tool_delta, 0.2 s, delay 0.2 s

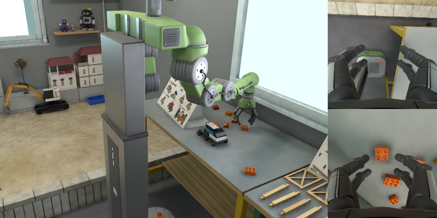R 480 755 1562, 0 100 0, -100 0 -3, 53, tips 18 -35 146, 18 35 147, -18 34 146, -18 -34 146. L -229 738 1843, 0 100 0, 86 0 50, 72, tips 18 44 147, 18 -44 146, -18 -43 147, -18 43 147. Base. Camera 798, 1 40 92, 100 -2 0

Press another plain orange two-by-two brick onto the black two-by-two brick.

R499499513500500500483t500511500i500489499m500489500r500511500 L500501500500500500499t500500500i500500500m500500500r500500500 B500500500
